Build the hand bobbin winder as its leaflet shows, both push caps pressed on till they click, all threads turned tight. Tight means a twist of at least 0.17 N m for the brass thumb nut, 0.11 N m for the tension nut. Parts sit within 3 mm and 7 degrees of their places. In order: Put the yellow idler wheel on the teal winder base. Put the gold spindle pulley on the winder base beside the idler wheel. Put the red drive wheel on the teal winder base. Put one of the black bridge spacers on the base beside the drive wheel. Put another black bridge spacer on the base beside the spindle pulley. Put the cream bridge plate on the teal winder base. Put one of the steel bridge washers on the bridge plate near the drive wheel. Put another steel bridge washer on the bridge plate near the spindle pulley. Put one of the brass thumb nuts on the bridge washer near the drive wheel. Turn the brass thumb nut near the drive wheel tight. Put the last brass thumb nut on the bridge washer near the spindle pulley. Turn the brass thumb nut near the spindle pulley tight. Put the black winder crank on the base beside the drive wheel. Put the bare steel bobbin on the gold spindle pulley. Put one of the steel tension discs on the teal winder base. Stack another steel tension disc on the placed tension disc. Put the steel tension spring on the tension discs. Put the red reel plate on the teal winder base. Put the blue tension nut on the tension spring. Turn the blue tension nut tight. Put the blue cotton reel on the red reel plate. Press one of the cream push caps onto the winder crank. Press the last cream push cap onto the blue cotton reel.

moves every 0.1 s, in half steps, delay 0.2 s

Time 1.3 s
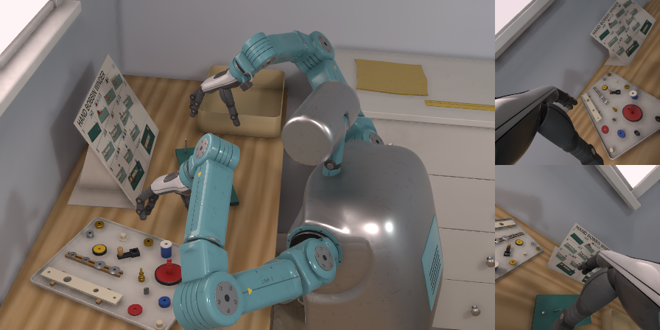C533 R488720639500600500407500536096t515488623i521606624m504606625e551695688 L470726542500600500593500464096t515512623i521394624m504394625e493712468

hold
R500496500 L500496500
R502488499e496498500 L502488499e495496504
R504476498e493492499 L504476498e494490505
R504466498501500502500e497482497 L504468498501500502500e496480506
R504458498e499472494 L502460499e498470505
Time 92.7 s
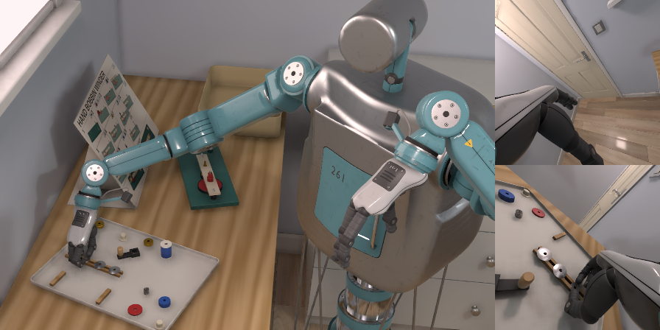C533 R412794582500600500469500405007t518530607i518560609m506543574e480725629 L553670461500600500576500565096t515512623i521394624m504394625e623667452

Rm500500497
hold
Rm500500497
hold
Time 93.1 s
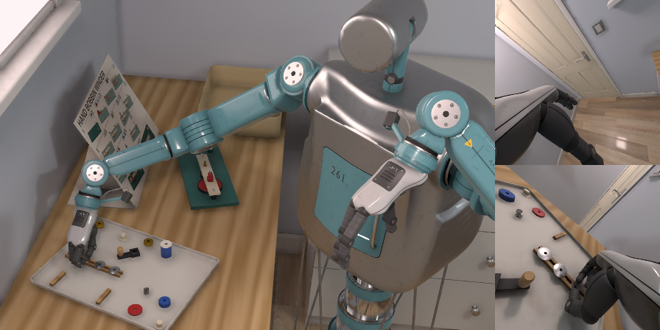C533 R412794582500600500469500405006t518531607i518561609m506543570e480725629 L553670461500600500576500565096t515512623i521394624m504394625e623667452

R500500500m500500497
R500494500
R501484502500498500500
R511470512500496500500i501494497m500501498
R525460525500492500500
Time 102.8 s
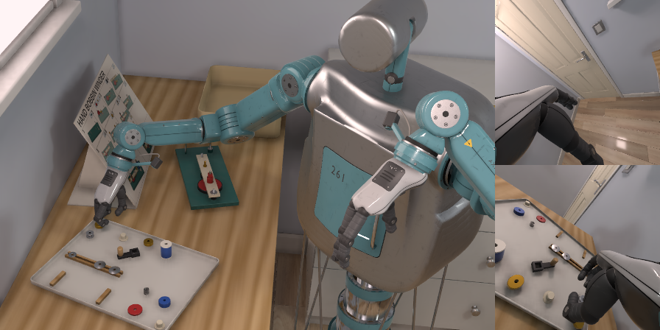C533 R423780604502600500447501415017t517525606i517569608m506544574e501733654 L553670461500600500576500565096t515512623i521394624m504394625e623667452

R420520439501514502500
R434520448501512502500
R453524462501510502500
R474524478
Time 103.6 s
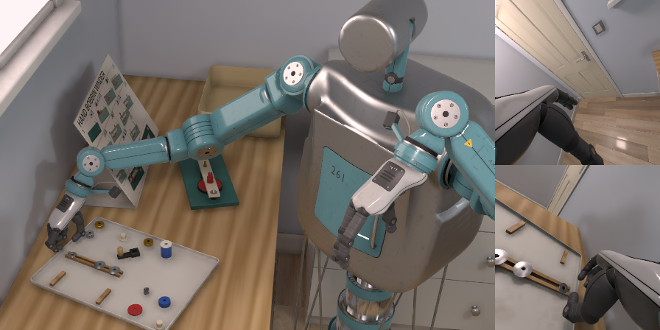C533 R400787588501600500436501423017t517525606i517569608m506544574e481727626 L553670461500600500576500565096t515512623i521394624m504394625e623667452

R515524487
R515532489
R507530496
R502520499
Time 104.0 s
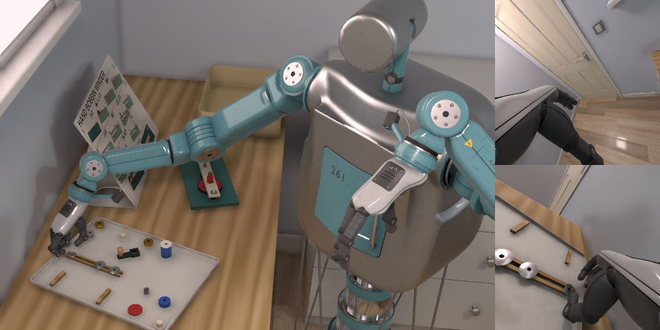C533 R403791586500600500436500423017t517525606i517569608m506544574e483729626 L553670461500600500576500565096t515512623i521394624m504394625e623667452

hold
hold
R500500500t500502500i500497500
Rt501505500i501495500
hold
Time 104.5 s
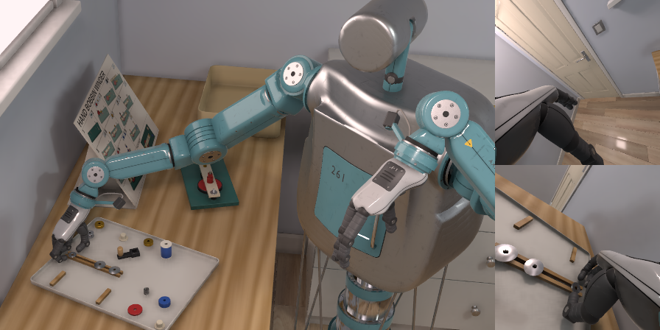C533 R403794586500600500436500423016t517525606i517569608m506544574e483729625 L553670461500600500576500565096t515512623i521394624m504394625e623667452

Ri500495500
Ri500495500
Rt500501500i501495500
Rt500502500i501495500
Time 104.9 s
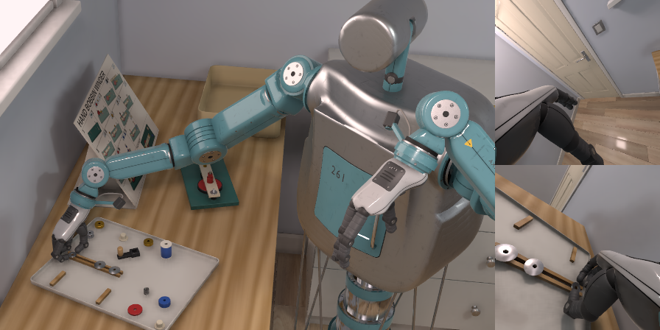C533 R403794586500600500436500423009t518530606i518564608m506544574e483729625 L553670461500600500576500565096t515512623i521394624m504394625e623667452

Rt500503500i501495500
Rt500501499i500498499
Rt500503498i500497497m500500497
Ri500497497
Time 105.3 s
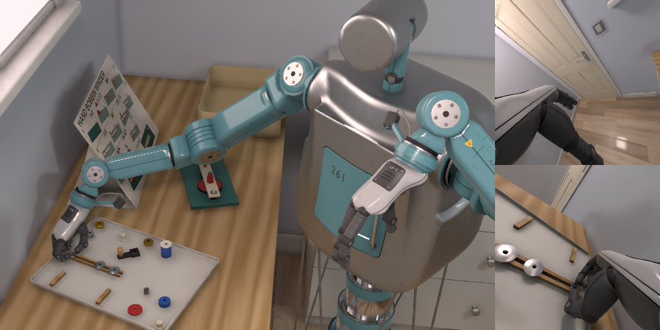C533 R403794586500600500436500423007t518530607i518560609m506544574e483729625 L553670461500600500576500565096t515512623i521394624m504394625e623667452

Rt500504498i501495498m500500497
Rm500500497
hold
Rm500500497
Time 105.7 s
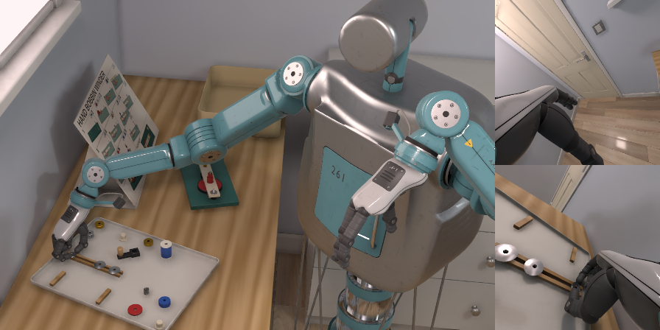C533 R403794586500600500436500423007t518531607i518561608m506544570e483729625 L553670461500600500576500565096t515512623i521394624m504394625e623667452

hold
R500496500m500500497
R500488500
R505478509
R513470523m500501498
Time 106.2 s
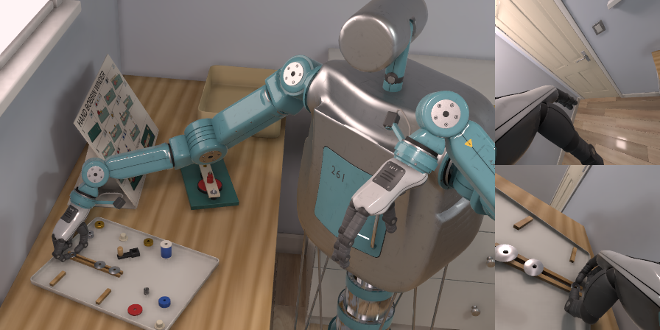C533 R403793586500600500436500423006t518531607i518561609m506544567e483729625 L553670461500600500576500565096t515512623i521394624m504394625e623667452

R527464544
R542462563498500501500
R551462579
R555460586
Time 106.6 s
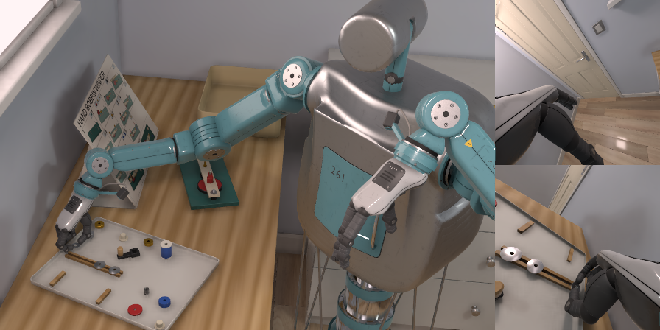C533 R406788591500600500436500423007t518531607i518561609m506545565e487731633 L553670461500600500576500565096t515512623i521394624m504394625e623667452

R555460586e552496585
R556462588e555492577
R557470590
R558478591
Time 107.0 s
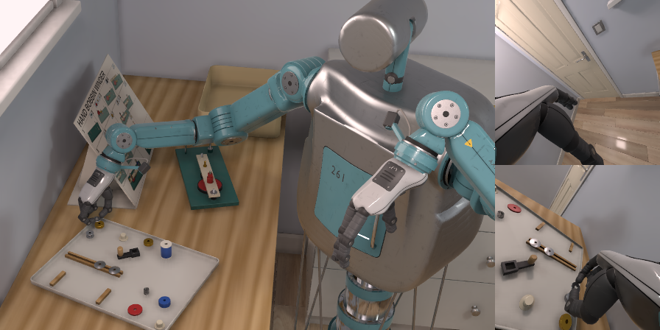C533 R417779608499600500436499424007t518531607i518561609m506545564e498732653 L553670461500600500576500565096t515512623i521394624m504394625e623667452

R559486593
R559492593
R559498593
R560502595
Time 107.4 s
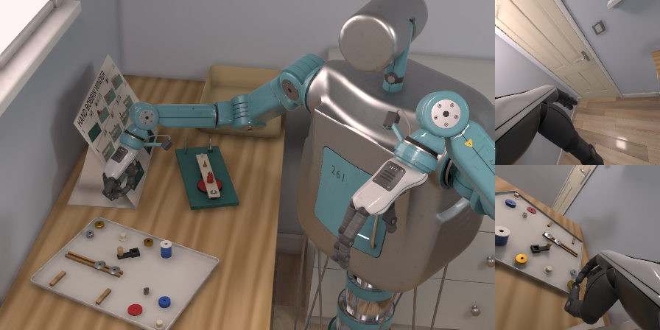C533 R431774629499600500436499423007t518531607i518561609m506545564e515730669 L553670461500600500576500565096t515512623i521394624m504394625e623667452

R560502595
R560502595
R559504593502500499500
R559506593
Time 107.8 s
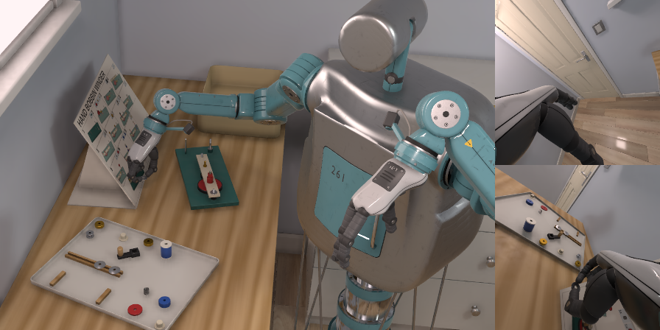C533 R443773649499600499436499423007t518531607i518561609m506545564e529728675 L553670461500600500576500565096t515512623i521394624m504394625e623667452

R559508593
R558510591
R558512591
R558514591
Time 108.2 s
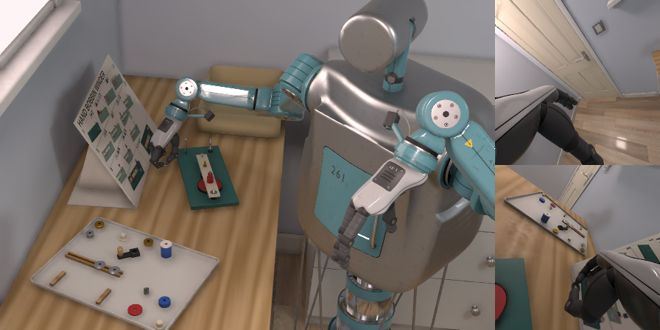C533 R454774666499600500436499423007t518531607i518561609m506545564e538727677 L553670461500600500576500565096t515512623i521394624m504394625e623667452

R558516591
R556516588
R546516573
R534520552
